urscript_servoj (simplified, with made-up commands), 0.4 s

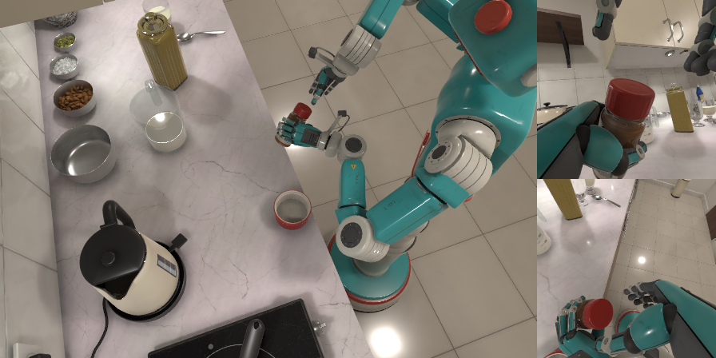R joints 117 13 -100 103 90 -80 173, 339 50 1133, 22 60 -77, 32 -79 -53, 55, tips 10 -2 82, 14 64 83, 3 63 83, -8 64 80, -19 64 70. L joints 31 44 -63 125 -45 -71 127, 380 92 1060, 82 -36 -44, -57 -56 -60, 18, tips 10 -14 80, 15 -41 81, 3 -44 81, -8 -49 80, -18 -53 72. Torso joints 462. Camera 182 581 1807, 21 -40 -89, -90 -44 -1
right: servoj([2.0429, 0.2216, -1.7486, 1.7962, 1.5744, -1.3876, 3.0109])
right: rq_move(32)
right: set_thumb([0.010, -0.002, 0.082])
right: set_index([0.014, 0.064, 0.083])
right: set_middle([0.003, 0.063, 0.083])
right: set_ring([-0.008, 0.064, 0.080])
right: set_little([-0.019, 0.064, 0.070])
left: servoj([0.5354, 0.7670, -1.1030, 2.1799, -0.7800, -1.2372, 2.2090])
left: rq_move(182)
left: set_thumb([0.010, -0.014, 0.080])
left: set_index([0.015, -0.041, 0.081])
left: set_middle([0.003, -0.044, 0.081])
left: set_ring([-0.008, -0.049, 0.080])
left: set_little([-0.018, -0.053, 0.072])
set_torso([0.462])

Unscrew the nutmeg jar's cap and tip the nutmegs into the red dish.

right: servoj([2.0379, 0.1989, -1.7549, 1.7772, 1.5680, -1.3901, 3.0160])
right: rq_move(31)
right: set_middle([0.003, 0.064, 0.083])
left: servoj([0.5343, 0.7692, -1.1022, 2.1765, -0.7802, -1.2333, 2.2126])
left: rq_move(242)
left: set_thumb([0.015, -0.052, 0.059])
left: set_index([0.013, -0.023, 0.073])
left: set_middle([0.003, -0.034, 0.077])
left: set_ring([-0.007, -0.040, 0.077])
left: set_little([-0.017, -0.048, 0.072])
